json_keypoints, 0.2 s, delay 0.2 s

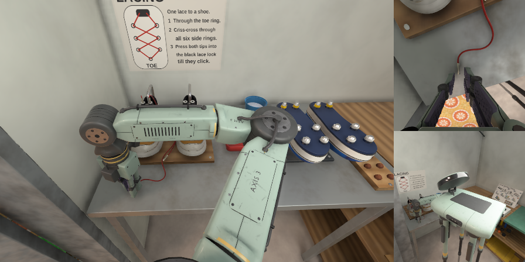R 572 83 33, 0 0 -100, -58 -81 0, 20. Base. Head -17 41. Camera 237 -25 517, 72 -22 -66, -29 -96 0
{"arm": {"points": [572.3, 83.1, 153.4, 583.7, 99.3, 33.4, 560.5, 66.7, 33.5]}, "base": [0.0, 0.0, 0.000], "head": [-0.299, 0.722]}

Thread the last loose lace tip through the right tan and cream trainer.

{"arm": {"points": [579.1, 79.0, 159.0, 606.4, 87.7, 39.0, 551.6, 70.3, 39.0]}, "base": [-0.1, 0.0, 0.000]}
